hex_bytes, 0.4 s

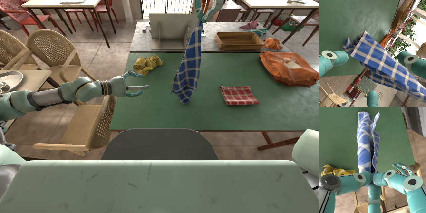R 139 136 408, -17 99 0, -82 -14 -56, 0, tips 0 -9 143, 6 5 141, -5 6 141. L -90 398 372, 81 38 45, -26 -46 85, 79, tips 0 48 147, 41 -24 147, -41 -24 147. Base. Head 0 58. Camera 1389, 0 85 53, 100 0 0

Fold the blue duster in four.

7DC7F879D7E97EC800D8780080080080080080080080080080C7F98037D77D880170E800800800800800800800800800800800800800800
